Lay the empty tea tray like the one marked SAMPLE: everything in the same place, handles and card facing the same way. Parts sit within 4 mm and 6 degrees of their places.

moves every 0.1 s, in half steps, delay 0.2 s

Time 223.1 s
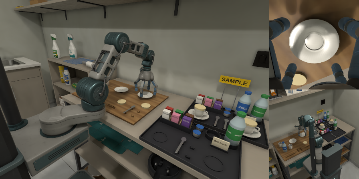C523 R526602479500600500591500457122t500430658i571500658m500571658r429500658e482513426

R499518502t500505500i496500500m500496500r504500500
R500510500t500505500i496500500m500496500r504500500
Rt500505500i496500500m500496500r504500500
Rt500505500i496500500m500496500r504500500
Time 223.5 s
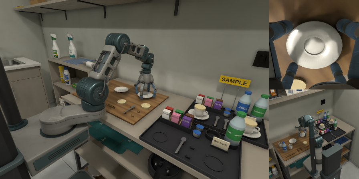C523 R526606479500600500591500458111t500436658i567500658m500566658r433500658e483514427

Rt500500499i496500500m500496500r504500500
Rt500499500i495500500m500501500r504500500
Rt500501500i499500500m500499500r501500500
Rt500506500i493500500m500492500r507500500
Rt500511499i485500499m500485499r515500499
Rt500513499i480500498m500480499r520500498
R500496500i481500498
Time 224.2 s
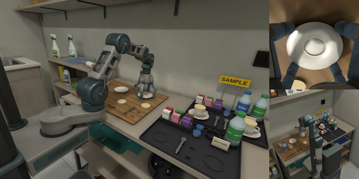C523 R526606479500600500591500457105t500440657i562500658m500564658r438500658e483514427

R500494500
R500484500500498500500
R500472494500496500500
R501464477500494500500
R505460458500492500500
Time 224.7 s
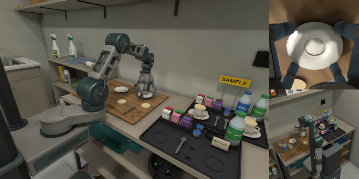C523 R526603479500600500591500458105t500440657i562500658m500564658r438500658e482513426

R508458435500488500500
R509458419500486500500
R509462406500486500500
R511466401498486499500e487478422
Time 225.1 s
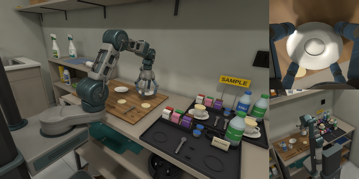C523 R527595468500600500594500465105t500440657i562500658m500564658r438500658e480508415

R509472398497486501500
R510474396499484502500
R509478398499484502500
R510480396500486500500
